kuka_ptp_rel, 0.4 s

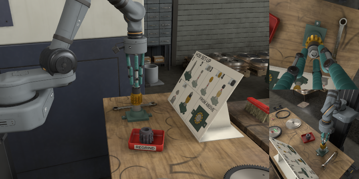R joints -16 -13 20 108 -17 61 -44, 509 203 175, 0 0 -100, -83 56 0, 30. Torso joints 791. Base. Camera 352 -818 538, 13 92 -36, 99 -15 -2

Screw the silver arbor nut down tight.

PTP_REL {A1 6.41, A2 -9.20, A3 0.96, A4 -1.60, A5 -0.18, A6 0.76, A7 -47.16}
